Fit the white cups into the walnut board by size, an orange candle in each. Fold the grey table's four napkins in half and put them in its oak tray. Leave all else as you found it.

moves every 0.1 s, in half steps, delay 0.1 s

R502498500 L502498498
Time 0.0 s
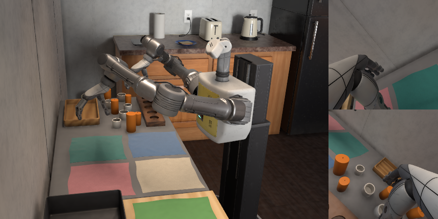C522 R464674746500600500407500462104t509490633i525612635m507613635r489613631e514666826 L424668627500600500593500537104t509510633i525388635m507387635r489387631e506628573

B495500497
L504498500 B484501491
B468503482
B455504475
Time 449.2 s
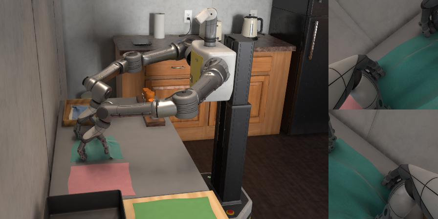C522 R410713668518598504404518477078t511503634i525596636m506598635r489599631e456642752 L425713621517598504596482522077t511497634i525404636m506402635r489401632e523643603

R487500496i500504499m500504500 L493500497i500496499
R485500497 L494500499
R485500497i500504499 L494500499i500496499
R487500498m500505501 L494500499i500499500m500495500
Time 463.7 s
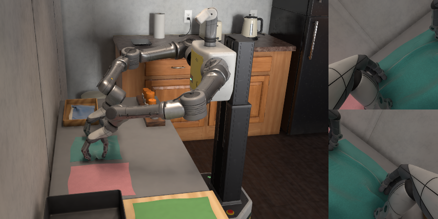C522 R417715669500600500403500477038t513519635i525572635m507575636r489577631e452638758 L426715621499600499597502522047t514480634i525418636m506414636r489418632e531643600

Rt506534493
Rt506533491
Rt501503499
Rt497484504
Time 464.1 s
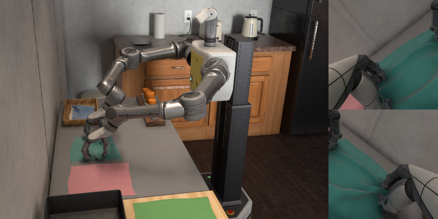C522 R417716669499600499403499477001t519553628i525570634m507570634r489577631e452638758 L426715621499600499597501522047t514480634i525418635m506415636r489418632e531643600

Rt496479506
hold
Rt499492502
hold
Lt500500499i500507500m500508500r500506500
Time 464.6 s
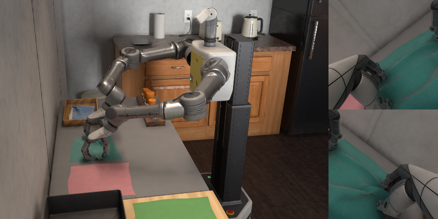C522 R416716669499600499403499477017t517538633i525570635m507571634r489577631e452638758 L426715621499600499597501522047t514480634i525418635m506415636r489418632e531643600

Lt501492500i500509500m500511500
Lt502486500i500508500m500512500
Lm500512499
hold
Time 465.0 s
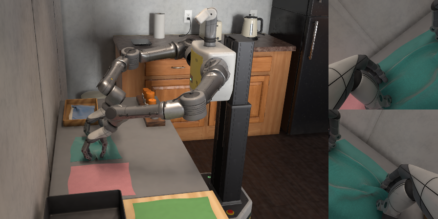C522 R416716669499600499403499477017t517538633i525570635m507571634r489577631e452638758 L426715621498600499597502522035t515473634i525427636m506418637r489423632e531643600

hold
hold
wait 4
R503502504 L505506503500498500500
R503500504 L507504503500498502500
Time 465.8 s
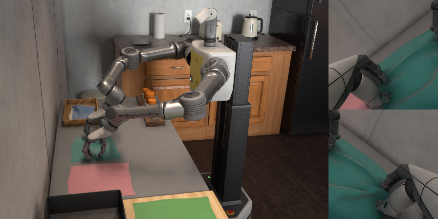C522 R416716669499600499403499477017t517538633i525570635m507571634r489577631e452638758 L426715621498600499597502522025t516466634i525428636m507422636r489424632e531643600

L507504503500500502500
R502498502 L504504501500500502500
L502502502498500502500
R501498504
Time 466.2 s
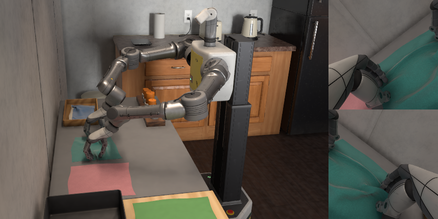C522 R417715669499600499403499477022t516534634i525572635m507572635r489577631e452637758 L427715621496600499597504523020t516464633i525428636m506428635r489424632e533643599

R501498504
hold
hold
Li500508500m500509500r500504500
hold
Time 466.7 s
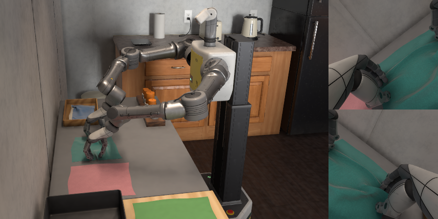C522 R416715669499600499403499477024t516532634i525572635m507572635r489577631e452637758 L426715621496600499597504523020t516464633i525428636m506428635r489424632e533643599

Li500508500
hold
hold
hold
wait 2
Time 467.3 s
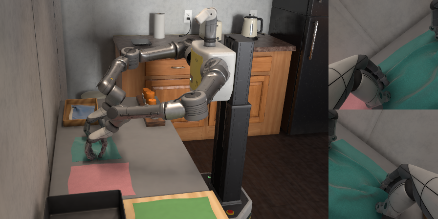C522 R416715669499600499403499477024t516532634i525572635m507572635r489577631e452637758 L426715621496600499597504523011t516464634i525437636m506437635r489427632e533643599

hold
Rt500503500i500497500m500497500r500496500 L500504502
Rt501504500i500496500m500496500r500495500
Rt501504500i500496500m500496500r500495500 L498504500
Rt501504500i500496500m500496500r500495500 L496504501
Rt501504500i500496500m500496500r500495500 L494504501
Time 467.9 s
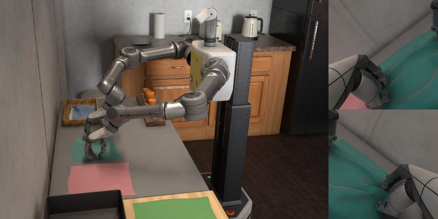C522 R417715669499600499403499477016t516536634i525568635m507568635r489572631e452637758 L426715621496600499597504523012t516466634i525437636m506437635r489427632e532643599

Rt501504500i500496500m500496500r500495500 L496504501
Rt501504500i500496500m500495500r500495500 L496504501
Rt501504500i500496500m500495500r500495500
Rt501505500i500495500m500495500r500495500 L498504500
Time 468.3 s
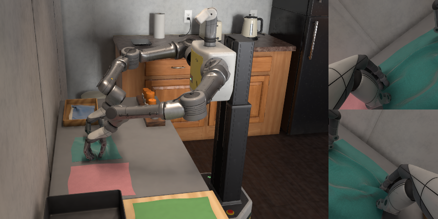C522 R417715669499600499403499477009t517539635i525564635m507563635r489567631e452637758 L425715621496600499597504523015t515468634i525437636m506437635r489427632e531643600

Rt501504500i500495500m500495500r500495500
Rt501505500i500495500m500495500r500495500
Rt501506500i500495500m500494500r500495500
Rt501507499i500494499m500493499r500495500
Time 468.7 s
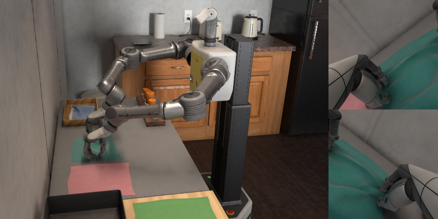C522 R417715669499600499403499477000t517541635i525558636m507558636r489559632e452637758 L425715621496600499597504523016t515469635i525437636m506437635r489427632e531643600

Rt501503499i499493499m499493499r500495500
Rt502515495i498493497m499494497r500494500
Rt504531488i496486494m499490495
Rt506545478i494479490m499487492
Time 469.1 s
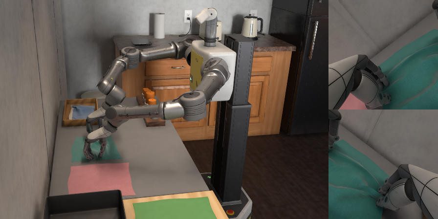C522 R417715669499600499403499477000t517541636i525555636m507555637r489553632e452637758 L425715621496600499597504523016t515469635i525437636m506437635r489427632e531643600

Rt506545476i494477489m499486492
Rt506544476i494477488
Rt506544476
Rt506542477
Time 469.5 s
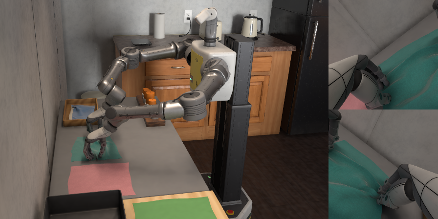C522 R417715669499600499403499477000t518546635i526556636m503551634r489549631e452637758 L425715621496600499597504523016t515469635i525437636m506437635r489427632e531643600

Rt506542477m503491495
R500500502t506541477
Rt506541477
Rt506541477
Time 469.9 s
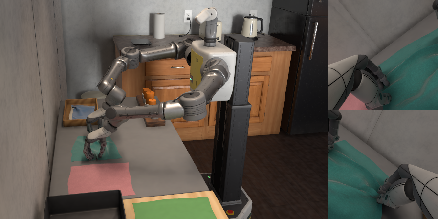C522 R417715669499600499403499477000t518546635i526557636m505552635r489551631e452637758 L425715621496600499597504523016t515469635i525437636m506437635r489427632e531643600

Rt506541477m500490494 Lt501492500i500502500m500502500
Rt506541477 Lt503483499
Rt506541477 Li500501500
Rt506541477
Rt506541477 L500506500
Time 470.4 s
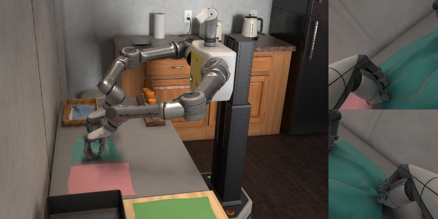C522 R417715669499600499403499477000t518546635i526557636m505552635r489551631e452637758 L425715621496600499597504523006t517461635i525439636m506439635r489427632e531643600

Rt506541477
Rt506541477
Rt506541477
Rt506541477
Rt506541477
Rt506541477
Rt506541477
Rt506541477
Rt506541477
Rt506541477 L500504500
Rt506541477 L500502500
Rt506541477
Rt506541477 L500500502
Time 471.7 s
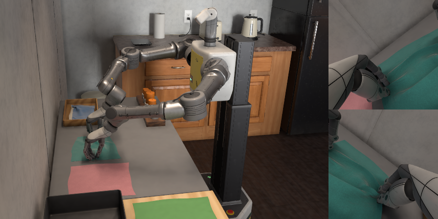C522 R417715669499600499403499477000t518546635i526557636m505552635r489551631e452637758 L425715621496600499597504523003t517457635i525438636m506439635r489427632e531643600

Rt506541477
Rt506541477
Rt506541477
Rt506541477
Rt506541477 Lt501496499i499508497m499509494
Rt506541477 Lt501493497i499509496
Rt506541477 Lt502492495i499509496
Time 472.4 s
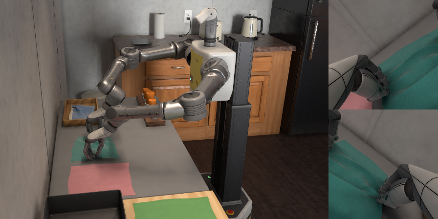C522 R417715669499600499403499477000t518546635i526557636m505552635r489551631e452637758 L425715621496600498597504523000t518455634i525440635m506443633r489427632e531643600

Rt506541477 Lt502492495i498508496
Rt506541477 L500498502t502491494
Rt506541477 Lt501494498
Rt506541477 Lt501496500
Rt506541477 Lt501496500
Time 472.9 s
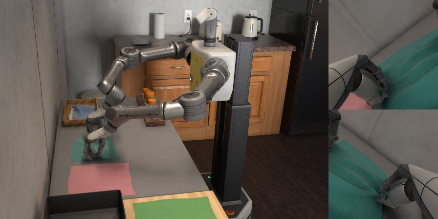C522 R417715669499600499403499477000t518546635i526557636m505552635r489551631e452637759 L425715621496600498597504523000t517457633i524443633m505446630r489427632e531643600

Rt506541477
Rt506541477 Lt501493499
Rt506541477 Lt501495499
Rt506541477 Lt501493498
Rt506541477 Lt502490497
Rt506541477 Lt502488495
R500498502t506541477 L502496502t503485494
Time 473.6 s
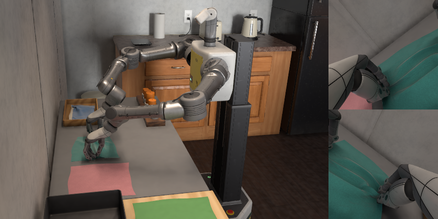C522 R417715669499600499403499477000t518546635i526557636m505552635r489551631e452637758 L425715621496600498597504523000t517457634i524442633m505446630r489427632e531643600

R500496502t506541477 L502494502t503483492
R500492502t506541477 L500490502t502491497
R502488502t506541477 L503486504t501495498
R503482504t506541477 L503482504t501497499
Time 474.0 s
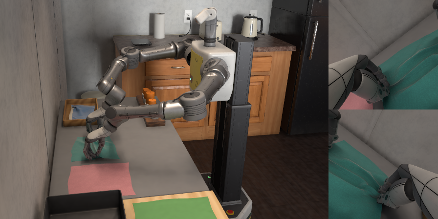C522 R416714669499600499403499477000t518547635i526557636m505552635r489551631e452637759 L425714620496600498597504523000t518456634i524442633m505446630r489427632e532643599

R503480504t506541477 L505480503
R502480502t506541477 L505480503
R502480502t506541477 L503478504
R502480502t506541477 L503478504
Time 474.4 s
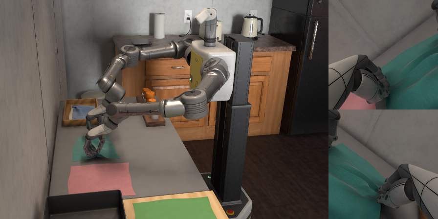C522 R416711669499600499403499477000t518547635i526558636m505552635r489551631e452635759 L425711621496600498597504523000t517457634i524443633m505447630r489427632e532641599

R501480504t506541477 L503478504
R501480504t506541477 L503480504
R501480504t506541477 L503480504
R502482502t506541477 L505482503
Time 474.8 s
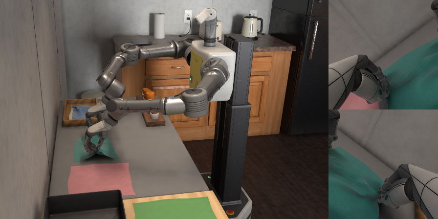C522 R416707669499600499403499477000t518547635i526558636m505552635r489551631e451632760 L425707621496600498597505523000t517457634i524443633m505447630r489427632e533639599

R502486502t506541477 L505484503
R502490502t506541477 L502488502
R503492504t506541477 L502492502
Rt506541477
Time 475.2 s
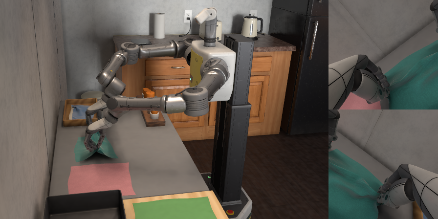C522 R416705669499600499403499477000t518547635i526558636m505552635r489551631e451631760 L426704621496600498597504523000t517457634i524443633m505447630r489427632e533638599

Rt506541477
Rt506541477
Rt506541477
R500496502t506541477
R500494502t506541477 L500494502
R502492502t506541477 L500490502
R503488504t506541477 L501486504
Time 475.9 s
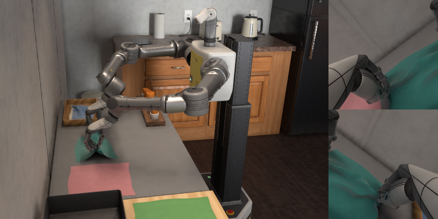C522 R416704669499600499403499477000t518547635i526558636m505552635r489551631e451630760 L426704621496600498597504523000t517457634i524443633m505447630r489427632e534637598

R503482504t506541477 L503482504
R500478502t506541477 L503478504
R500474502500500502500t506541477 L503474504500500502500
R502470502t506541477 L501470504
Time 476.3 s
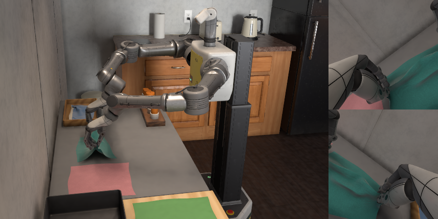C522 R416701669499600499403499477000t518547635i526558636m505552635r489551631e451629760 L426701621496600498597505523000t517457634i524443633m505447630r489427632e534636598

R503468504t506541477 L501468504
R501462504498500502500t506541477 L503462504
R501458504t506541477 L503458504
R502454502500498502500t506541477 L503452504500500502500
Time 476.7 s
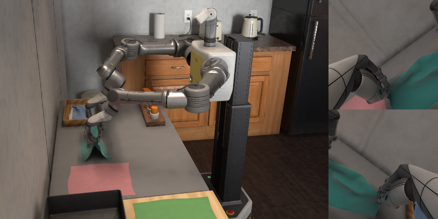C522 R416695669498600499403498477000t518547635i526558636m505552635r489551631e451625761 L426695621495600499597505523000t517457634i524443633m505447630r489427632e535633598

R503452504500498502500t506541477 L501452506
R500448508498500502500t506541477e498484509 L500448510
R495446517498500502500t506541477 L497446519498500502500
R492450532499500504500t506541477 L492450534
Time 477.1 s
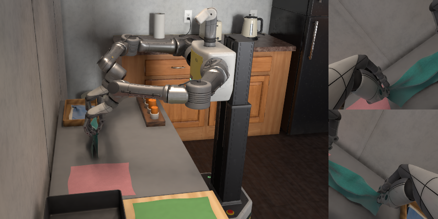C522 R416685669496600499403496477000t518547635i526558636m505552635r489551631e451619763 L426685622494600499597506523000t517457634i524443633m505447630r489427632e535629598

R490456545t506541477 L491456547498500502500
R488466553499500504500t506541477 L488466555500500502500
R487474558499500504500t506541477 L487474559500500502500
R485482560t506541477 L487480561498500502500
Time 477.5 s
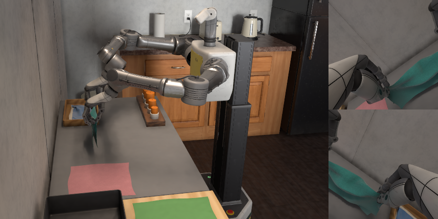C522 R414676677493600498403493477000t518547635i526558636m505552635r489551631e448613771 L424676630492600498597508523000t517457634i524443633m505447630r489427632e531627600

R485484562500500502500t506541477 L488484563498500502500
R486488564500500502500t506541477 L488486563
R486490564500500502500t506541477 L486490564
R486494564t506541477 L486492566
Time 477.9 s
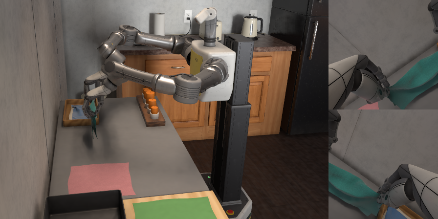C522 R410673690491600498403490477000t518547635i526558636m505552635r489551631e445610784 L421673643491600498597509523000t517457634i524443633m505447630r489427632e524626603

R486496566t506541477 L488496565
R486496566t506541477 L488496565500500502500
R486496566t506541477 L486498564
R486498564t506541477 L486498564
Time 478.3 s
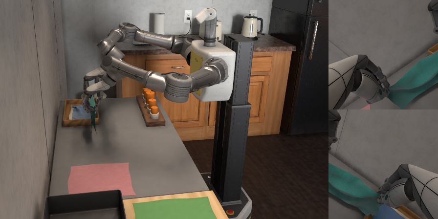C522 R407672703490599498403490477000t518547635i526558636m505552635r489551631e444609797 L417672656490600498597510523000t517457634i524443633m505447630r489427632e515627607

R486500564t506541477 L486498566
R486498566t506541477 L488498565
R488498565t506541477 L488498565
R488496565t506541477 L488496563
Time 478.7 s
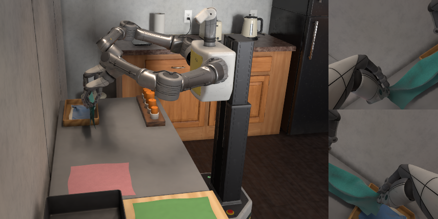C522 R404673714490600498403490477000t518547635i526558636m505552635r489551631e444608809 L414673668490600498597510523000t517457634i524443633m505447630r489427632e505627614

R486498564t506541477 L488498563
R486498564t506541477 L488498565
R488498563t506541477 L486498566
R488498563t506541477 L488498563
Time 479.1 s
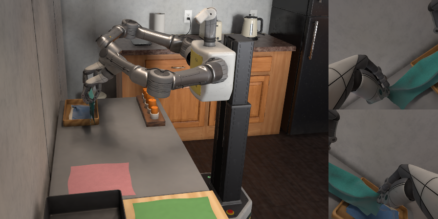C522 R400672729490600498403490477000t518547635i526558636m505552635r489551631e445608822 L411672683490600498597510523000t517457634i524443633m505447630r489427632e496627621

R486498564t506541477 L488498563
R488498563t506541477 L488498563
R487498561t506541477 L488496563
R487498559t506541477 L489498559
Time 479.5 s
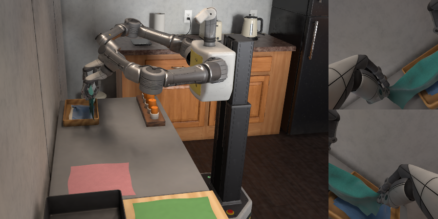C522 R397672743490600498403490477000t518547635i526558636m505552635r489551631e449608834 L408672696490600498597510523000t517457634i524443633m505447630r489427632e488627631

R488498555t506541477 L490500557
R490500553t506541477 L490500553
R491500549t506541477 L491500547
R492502544t506541477 L492502542
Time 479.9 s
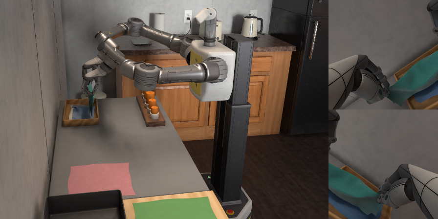C522 R394673755491600498403490477000t518547635i526558636m505552635r489551631e453609843 L405673708490600498597510523000t517457634i524443633m505447630r489427632e481627640

R493504538t506541477 L493502538
R494504534t506541477 L494504534
R494502532t506541477 L496504531
R497502525t506541477 L497504527
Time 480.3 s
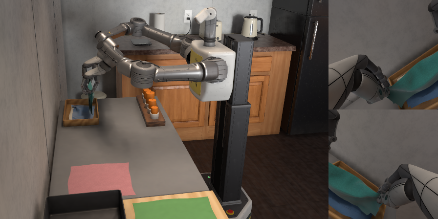C522 R392674763491600498403490477000t518547635i526558636m505552635r489551631e456610850 L403673716490600498597510523000t517457634i524443633m505447630r489427632e477627648

R498502523t506541477 L498502523
R499502518t506541477 L499500516
R499500515t506541477 L499500515
R500500508t506541477 L500500510
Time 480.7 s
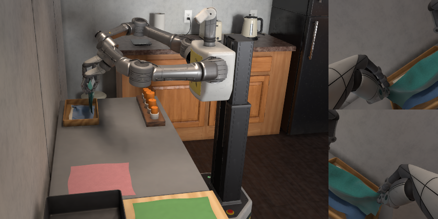C522 R391674768491600498403490477000t518547635i526558636m505552635r489551631e458611854 L402674721490600498597510523000t517457634i524443633m505447630r489427632e475627652

R499500506t506541477 L501500506
Rt506541477
Rt506541477
Rt506541477
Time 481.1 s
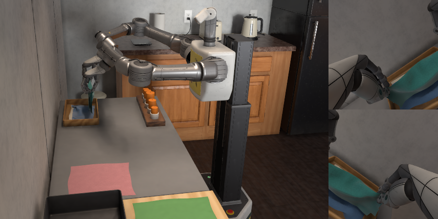C522 R390675771491600498403490477000t518547635i526558636m505552635r489551631e458611855 L401675724490600498597510523000t517457634i524443633m505447630r489427632e475627654

Rt506541477
Rt506541477 L502498500
Rt506541477
R504496497t506541477
R505496495t506541477
Rt506541477
Rt506541477
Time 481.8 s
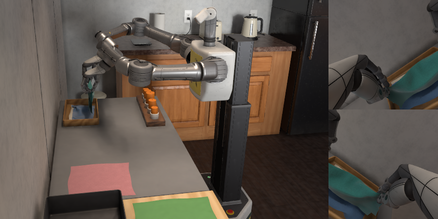C522 R390675770491600498403490477000t518547635i526558636m505552635r489551631e458611855 L401675724490599498597510523000t517457634i524443633m505447630r489427632e475627654

Rt506541477
Rt506541477
Rt506541477
Rt506541477
R502500500t506541477 L504500499
R504502499t506541477 L506502499
R504508499t506541477 L508506500
R506512497t506541477 L510512500
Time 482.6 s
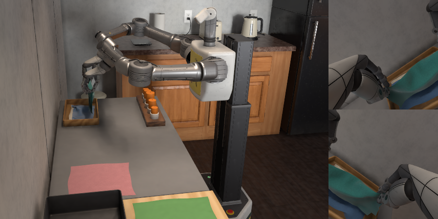C522 R391675770491600498403490477000t518547635i526558636m505552635r489551631e458611855 L402675724490599498597510523000t517457634i524443633m505447630r489427632e475627654

R506518497t506541477 L515516501
R508522499t506541477 L516518501
R508522499t506541477 L517520503e498522500
R508522499t506541477 L517522503
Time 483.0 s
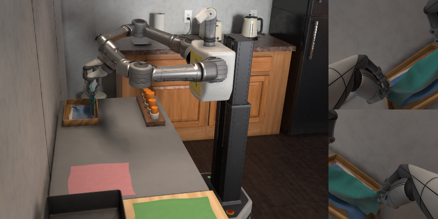C522 R391680770491600498403490477000t518547635i526558636m505552635r489551631e458613854 L404679724490599498597510523000t517457634i524443633m505447630r489427632e475629653

R506522499t506541477 L511524502
R504524499t506541477 L504524499
R502522498t506541477 L497522496
R495518497t506541477 L493520495
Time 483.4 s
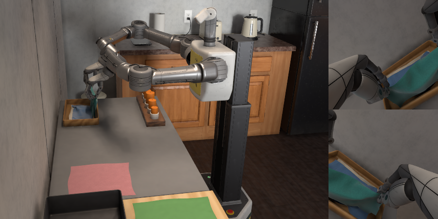C522 R392684770491600498403490477000t518547635i526558636m505552635r489551631e457615854 L405684725490599498597510523000t517457634i524443633m505447630r489427632e475633653

R493512495500502502500t506541477 L493514495
R495508497t506541477 L495508497
Rt506541477 L500504498
Rt506541477
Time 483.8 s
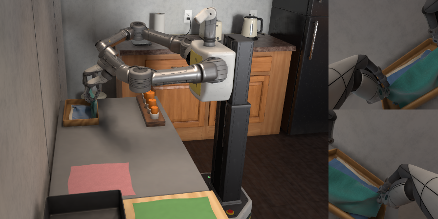C522 R390688770490599498403490478000t518547635i526558636m505552635r489551631e456617853 L403688724490600498597510523000t517457634i524443633m505447630r489427632e475635653

Rt506541477
Rt506541477
Rt506541477
Rt506541477
Rt506541477 L502496498
Rt506541477 L503496495
Rt506541477
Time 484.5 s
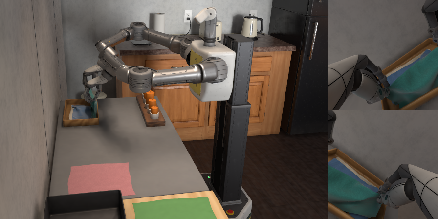C522 R390688770490599498403490478000t518547635i526558636m505552635r489551631e456617853 L403688724490600498597510523000t517457634i524443633m505447630r489427632e475635653

Rt506541477
Rt506541477
Rt506541477
Rt506541477
R502500498t506541477 L502500498
R500500498t506541477
R497502496t506541477 L500500498
